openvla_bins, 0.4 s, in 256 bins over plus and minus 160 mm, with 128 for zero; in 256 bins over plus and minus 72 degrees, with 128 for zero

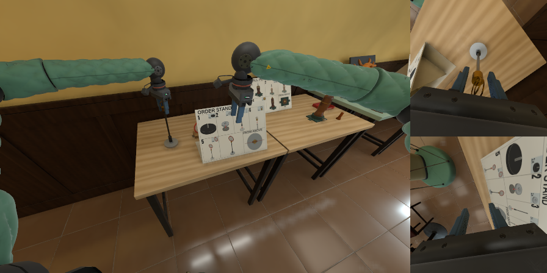R 127 -82 559, 0 77 64, -21 -62 75, 46. L -224 -143 744, 0 77 64, -75 -42 51, 43. Camera 617, 0 -77 -64

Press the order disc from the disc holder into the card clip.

128 128 127 128 128 128 106 128 125 125 128 128 128 99
